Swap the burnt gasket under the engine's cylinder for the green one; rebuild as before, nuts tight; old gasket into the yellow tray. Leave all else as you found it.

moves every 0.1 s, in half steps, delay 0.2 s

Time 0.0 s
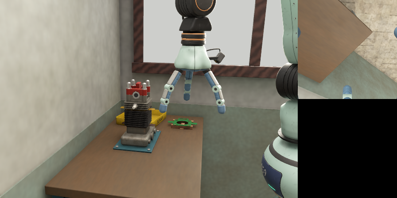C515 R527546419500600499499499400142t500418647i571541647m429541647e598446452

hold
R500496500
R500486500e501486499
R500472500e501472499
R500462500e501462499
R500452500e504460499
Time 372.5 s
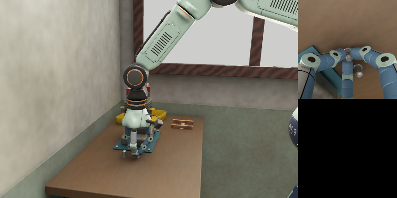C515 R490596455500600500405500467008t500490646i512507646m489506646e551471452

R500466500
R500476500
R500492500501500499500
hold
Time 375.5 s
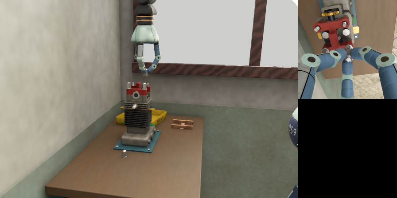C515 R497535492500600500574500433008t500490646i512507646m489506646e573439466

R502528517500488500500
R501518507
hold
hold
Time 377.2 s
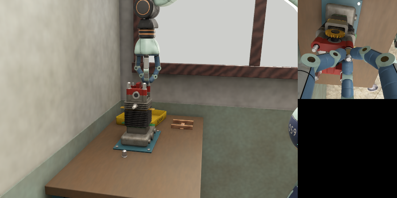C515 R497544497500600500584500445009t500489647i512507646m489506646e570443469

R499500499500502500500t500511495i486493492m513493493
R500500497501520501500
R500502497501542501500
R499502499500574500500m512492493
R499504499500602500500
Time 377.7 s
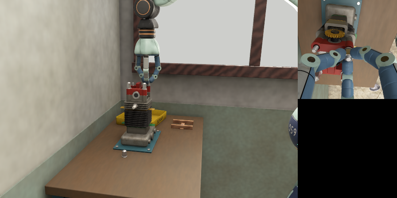C515 R497544497499600500578501437008t500489647i512506646m490506646e570443469

R500504497500614500500
R500502497500616500500
R499502499500616500500
R497504497500616500500
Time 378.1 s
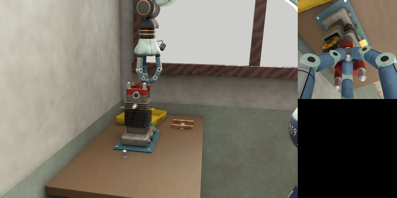C515 R497545497500600500513500401008t500489647i512506646m490506646e570443469

R499504496501618501500
R499502496501616501500
R497502497500614500500
R497504497500618500500
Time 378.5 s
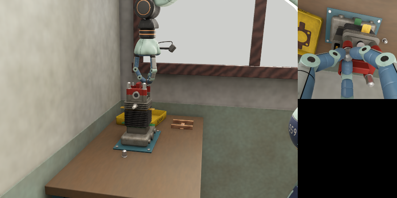C515 R498545497499600501432500426008t500489647i511506646m489505646e570443469

R497504497501616501500
R497502497501618501500t500512494i487495493
R496502498501616501500
R496504498500616503500
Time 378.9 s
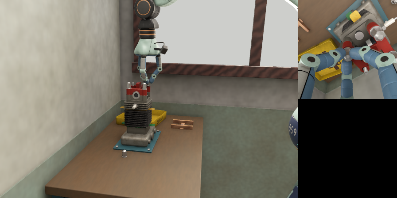C515 R498545497500600501400500505008t500489647i511506646m489505646e570443469

R496504498500618503500
R496502498501616501500
R496502498501616501500
R497502500501618501500i489493493m514493492
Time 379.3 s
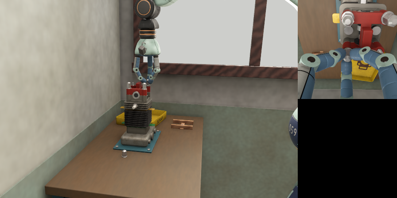C515 R498545497500600500440500580008t500489647i510507646m488505647e570443469

R497502500501616501500
R497502500501616501500
R499502501501618501500
R499502501501618501500
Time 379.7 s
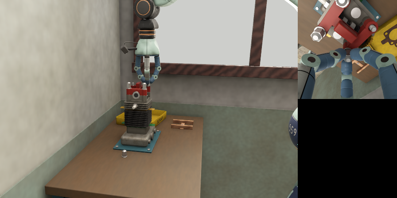C515 R497545497500600501513499599008t500490647i511507646m488506647e570443469

R499502501501618501500
R499502501501616501500
R500502500501616501500
R500502500501608501500
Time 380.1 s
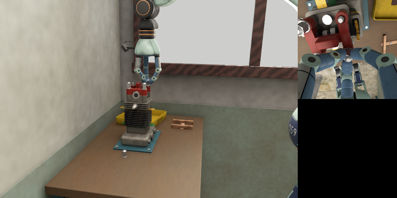C515 R497545497500600500590500543008t500490646i511507646m489506647e570443469

R500502500500566500500
R500502500500522500500
R501502499500504500500
hold
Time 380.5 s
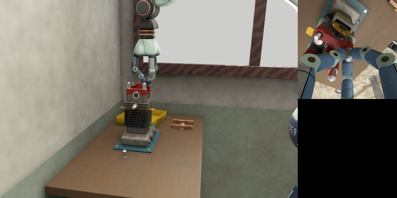C515 R497545497500600500598500482008t500490647i512507646m489506646e570443469

Rt500508496i491494495m510494495
Rt500503499i497498499m503498499
Rt500499500i501501500m499501500
Rt500497500i502502500m497502500
R499504499t500496500i504503500m496503500
hold
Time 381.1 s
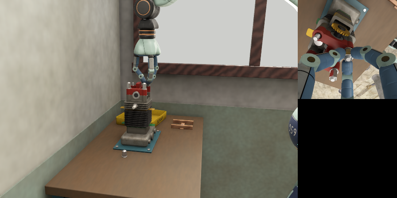C515 R497545497500600500598500481012t500487647i513508646m488507647e570443469

Rt500498500m498501500
Rt500497500i499499500
R501498501500498500500i499499500
R500496500500486500500
R500494500500468500500
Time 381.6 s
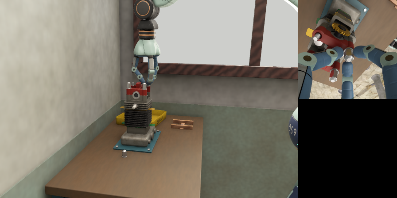C515 R497545497500600500598500482019t500483647i516509646m485509647e570443469

R500490500500434500500
R500486500499404499500
R500490497499390499500
R500498497500390500500
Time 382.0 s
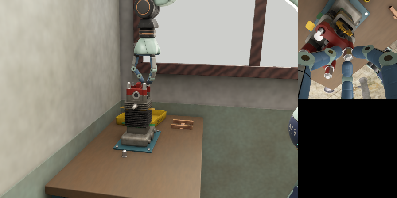C515 R497543497500600501598500519019t500482647i515509646m485509647e570443469

R500500500499388499500
R500500500499390499500
R500502500499388499500
R500500500499388499500
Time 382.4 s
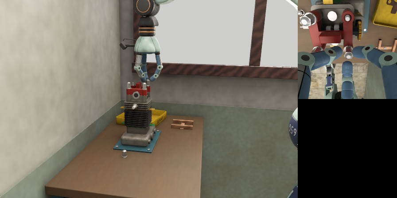C515 R497543497500600500551500586019t500482647i515509646m485509647e571442469

R500500500499388499500
R500500500497388500500
R500500500497388500500
R500500500500388500500
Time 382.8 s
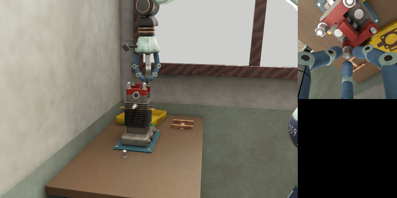C515 R497543497500600500469500595019t500482647i515509646m485509647e571443469

R500500500500388500500
R500500500499388499500
R501500501499388499500
R500500500499388499500
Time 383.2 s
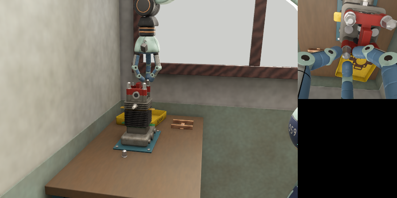C515 R497543497500600500408500539019t500482647i515509646m485509647e571442469

R500500500499388499500
R500502500500388500500
R500500500500388500500
R500500500499386499500
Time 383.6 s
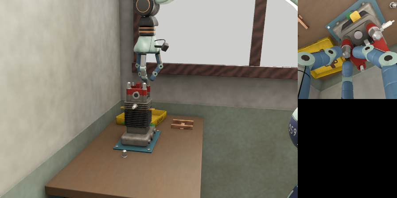C515 R497543497500600500410500457019t500482647i515509646m485509647e571442469

R500504500499388499500
R500508500500388500500
R500510500500388500500
R500510500499394499500
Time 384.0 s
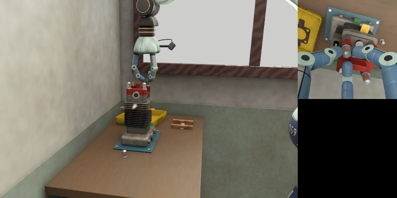C515 R497543497500600500473500404019t500482647i515509646m485509647e570443469

R500508500499438499500
R500502500500478500500
hold
hold
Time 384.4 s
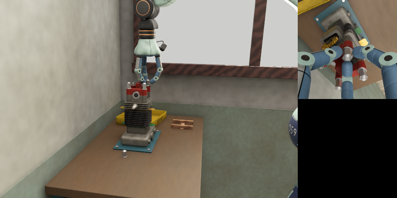C515 R497545497500600500533500406019t500482647i515509646m485508646e570443469

Rt500506499i496498500m504498500
hold
Rt500506500i496498500m504498500
Rt500499500i496498500m504498500
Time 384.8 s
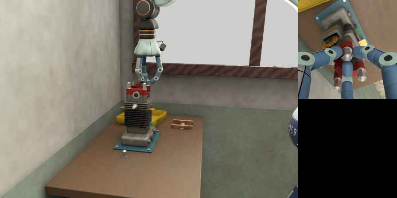C515 R497545497500600500534500406015t500485647i514508646m486508647e570443469

Rt500499500i501500500m504498500
Ri501500500m502499500
Rt500508497i494496496m505497496
Rt500511495i488493493m510494493
R500500500500504500500t500510496i489494494m509495494
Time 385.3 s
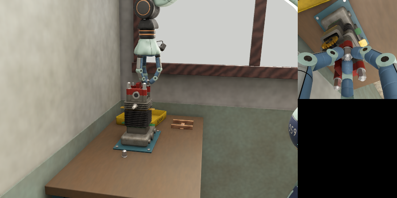C515 R497545497500600500533500406011t500486647i513507647m490506647e570443469

R500500500500518500500t500510496i488493494m511494494
R500500500500540500500
R500498500500570500500
R500500500501598501500
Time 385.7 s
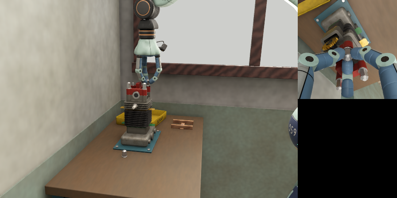C515 R497545497500600500518500402009t500487647i512507646m491506646e570443469

R499500499501608501500t500510495i487493493m511493493
R499500499500610500500t500510495i487493493m511493493
R499500499500610500500t500512494i486493492m513493492
R500500497501610501500t500514493i485492491m514493491
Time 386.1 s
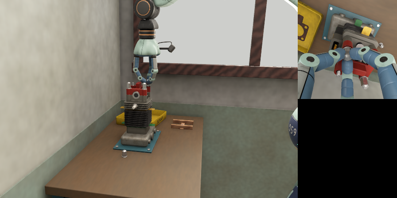C515 R497545497500600500444500417007t500488647i511506646m491505646e570443469

R500500497501610501500
R500500497500612500500
R499500499500610500500
R497500497501610501500
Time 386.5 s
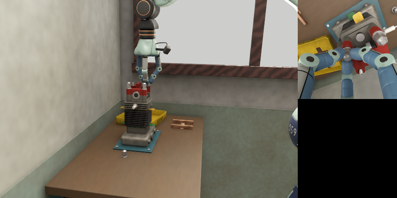C515 R497545497500600500401500488008t500488647i510506646m490505646e570443469

R497500497501612501500
R497500497501610501500
R497500497501610501500
R497500497501610501500
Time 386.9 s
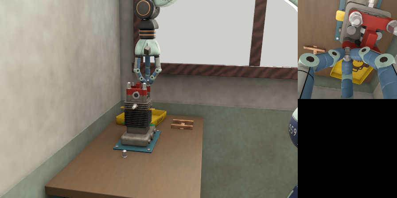C515 R497545497500600501425500566005t500489646i509506645m491505646e570443469

R499500499501610501500
R499500499501610501500
R497500500501612501500
R497500500501612501500
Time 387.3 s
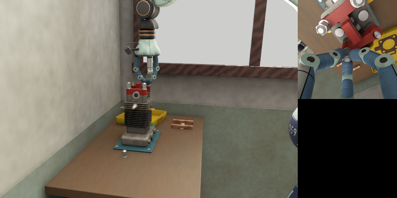C515 R498545497500600501499499600008t500489646i510507646m490506646e570443469

R497500500501612501500
R499500499501610501500
R499500499501608501500
R499500499501608501500
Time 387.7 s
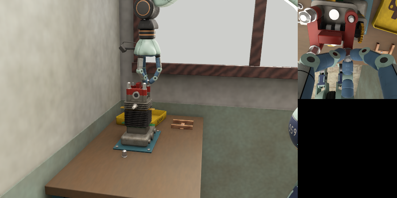C515 R497545497500600500575500566008t500489646i510508646m490507646e570443469

R499500499501612501500
R499500499501604501500t499512493m516489490
R499500499500564500500
R499500499500524500500
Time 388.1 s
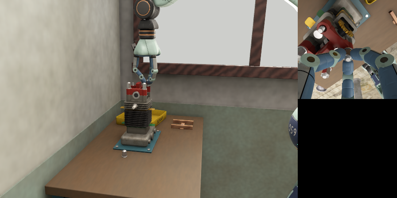C515 R497545497500600500600500492008t500489646i510507646m490507646e570443469

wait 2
Rt499510495i488493493m512493493
Rt500503498i496498498m504497498
Rt500499500i501500500m499500500
Rt500497500i502501500m497501500
Rt500496500i503502500m496502500
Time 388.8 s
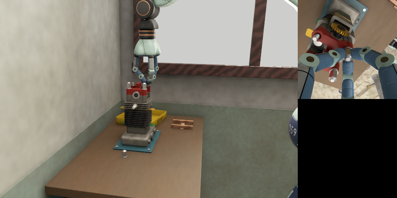C515 R497545497500600500598500481010t500488647i512508647m490507646e570443469

hold
Ri502501500
Rt500498500i501500500
R500500500500496500500m499500500
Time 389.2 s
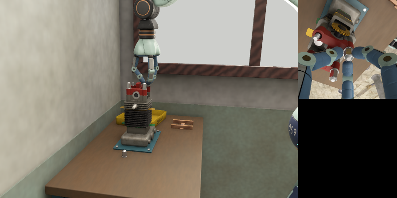C515 R497545497500600500598500481018t500484647i515510647m486509646e570443469

R500498500500486500500m499500500
R500494500500468500500
R500490500500434500500m499500500
R500488500499404499500
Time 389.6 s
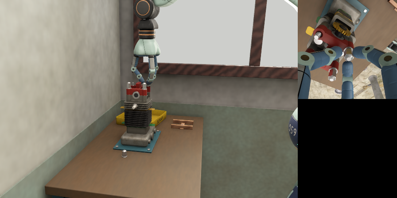C515 R497545497500600500600500493019t500482647i515510647m485509646e570443469

R501492499499390499500
R500498500499388499500
R500500500499388499500
R500502500497388500500
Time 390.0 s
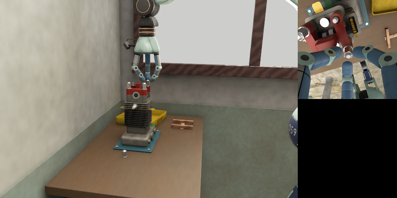C515 R497543497500600500575500566019t500482646i515509647m485509646e570443469

R500500500499388501500
R500500500500390500500
R500500500499390499500
R500500500499388499500
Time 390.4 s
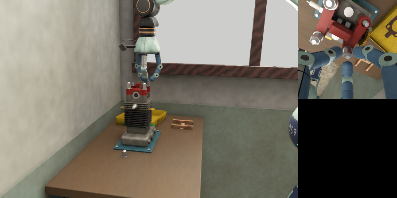C515 R497543497500600500500500600020t500482646i515509647m485509646e571442469

R500500500499388499500
R500500500499390499500
R500502500500390500500
R500500500500388500500
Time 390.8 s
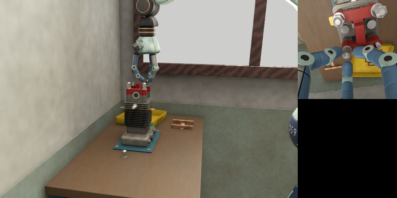C515 R497543497500600500425500566020t500482646i515509647m485509646e570443469

R500500500499388499500
R500500500499390499500
R500500500499390499500
R500500500499388499500
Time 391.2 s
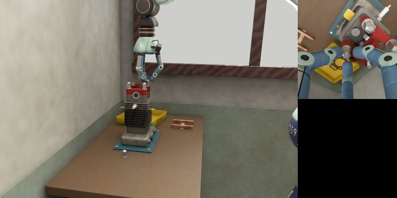C515 R497543497500600500401500487020t500482646i515509647m485509646e571443469

R500500500499388499500
R500500500500388500500
R500502500500388500500
R500506500499388499500
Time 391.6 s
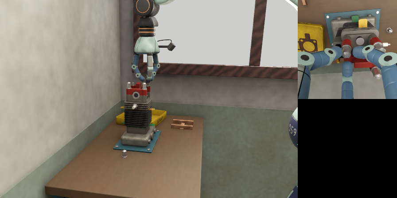C515 R497543497500600500445500417020t500482646i515509647m485509646e571443469

R500510500499388499500
R500510500500396500500
R500508500500436500500
R500502500500478500500
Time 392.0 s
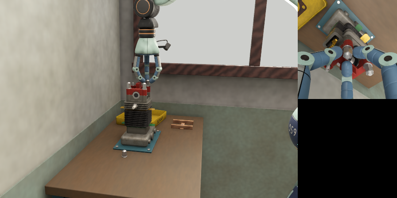C515 R497545497500600500524500403019t500482646i515509647m485508646e570443469

R500500500
hold
Rt500505500i496497500m504498500
hold
Rt500505500i496497500
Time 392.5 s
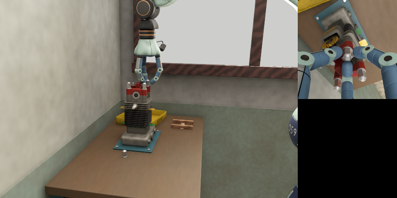C515 R497545497500600500533501406019t500483646i515509647m485509646e570443469

Rt500499500i499499500m504498500
Rt500499499m504498500
Rm504498500
Rt500503499i496498498m502499499
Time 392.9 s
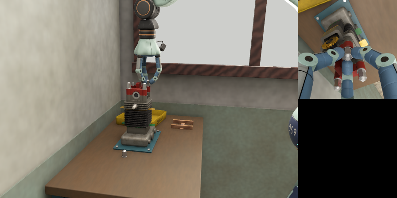C515 R497545497500600501533501406012t500485646i513508647m490506647e570443469

Rt500507498i491495495m506496496
Rt500511496i486492492m511493492
hold
R500500500500502500500t500508496m510494494
R500500500500518500500i488493493
R500500500500540500500t500508496
R500500500500570500500
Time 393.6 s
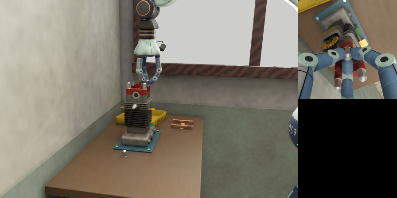C515 R497545497500600501531501405009t500487646i511507647m491505646e570443469

R500500500500598500500
R500500500501608501500t500510495i487492492m512494493
R500498500501610501500t500510495i486492492m512494492
R500498500500610500500t500511494i485491491m514493491
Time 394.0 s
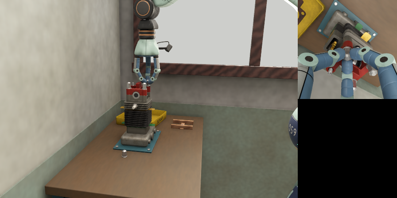C515 R497545497500600500472500404006t500488646i510506646m492504645e570443469

R500500500500612500500t500512494
R500500497501612501500
R500500497501612501500m515492491
R500500497500608500500
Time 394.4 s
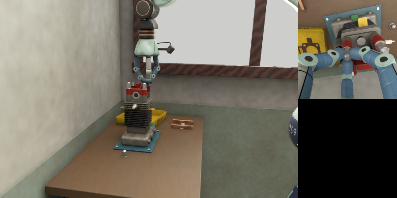C515 R497545497500600500409500458008t500487646i511506646m491505646e570443469

R500500497500612500500
R500500497501612501500
R499500496501612501500
R497500497501610501500
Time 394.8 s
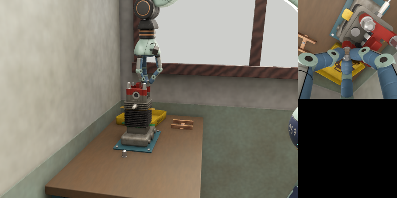C515 R497545497500600500408500539008t500487646i510507646m490505646e570443469

R497500497501612501500
R497500497501612501500
R497500497501610501500
R499500499501610501500
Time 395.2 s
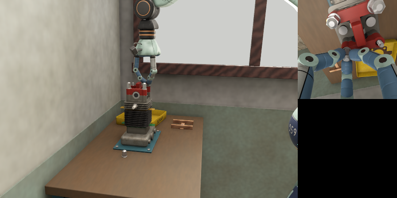C515 R497545497500600501469499595007t500488646i509507646m490505646e570443469

R499500499500612503500
R497502497500608503500
R497502497500610500500i486489491m517491489
R496500498500612500500
